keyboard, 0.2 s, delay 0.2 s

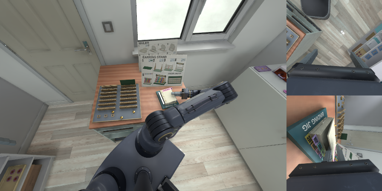R 257 684 479, -94 27 20, -29 -95 -8, 16. L -608 455 18, 0 100 0, -69 0 -72, 110. Base. Head -46 56. Camera 756, 0 83 56, 100 0 0

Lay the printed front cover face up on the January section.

R> d18 r2 w10 e2 l5
